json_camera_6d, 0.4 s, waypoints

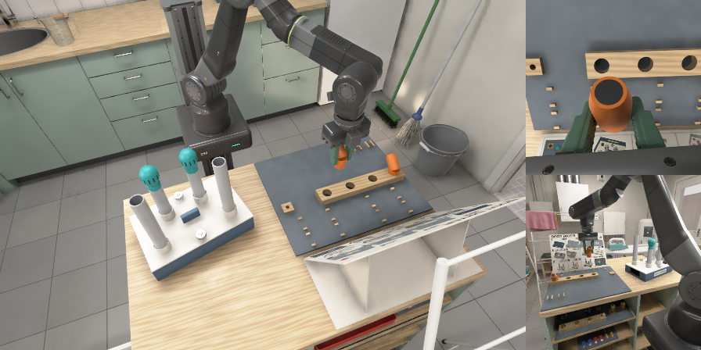R 212 -48 853, 6 66 75, 92 -32 21, 33. Base. Camera 800, -5 -67 -74
{"arm": {"position": [0.212, -0.048, 0.853], "rotation": [-0.376, -0.678, 0.631, 0.925, -0.317, 0.210], "gripper": 0.033}, "base": [0.000, 0.000, 0.000]}

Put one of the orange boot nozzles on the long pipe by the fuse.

{"arm": {"position": [0.081, -0.046, 0.777], "rotation": [-0.422, -0.663, 0.618, 0.906, -0.343, 0.249], "gripper": 0.019}, "base": [0.000, 0.000, 0.000]}
